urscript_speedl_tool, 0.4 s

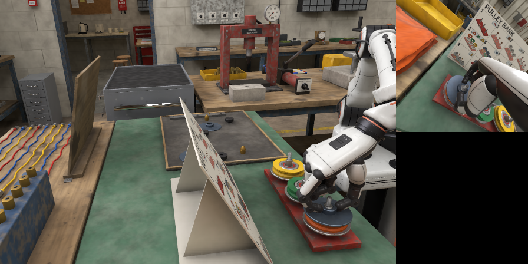R 285 439 588, 0 100 1, -99 0 -11, 15, tips 24 41 154, 25 92 155, 9 64 89, -14 61 80, -31 59 72. Base. Camera 501, -1 37 93, 100 3 0

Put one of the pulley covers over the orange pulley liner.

speedl(in_tool([0.000, 0.000, 0.001, 0.00, 0.00, 0.00]), a=5)
rq_move(216)
set_thumb([-0.004, -0.034, 0.009])
set_index([-0.004, 0.032, 0.011])
set_middle([0.000, 0.000, 0.000])
set_ring([0.000, 0.000, 0.000])
set_little([0.000, 0.000, 0.000])
set_base([0.000, 0.000, 0.000])
